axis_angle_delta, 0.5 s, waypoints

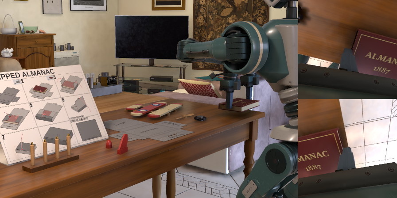R 482 -258 50, 0 -2 -100, 33 -94 2, 0. L 418 -72 48, -1 3 -100, 34 -94 -3, 0. Base. Camera -1114 1332 445, 83 -53 -18, -54 -84 0

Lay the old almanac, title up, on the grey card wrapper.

right position: -0.5 2.3 1.6; rotation: 0.87 0.33 0.38 1.4; gripper: 0.1
left position: -0.1 0.8 1.8; rotation: -0.93 -0.35 -0.08 1.5
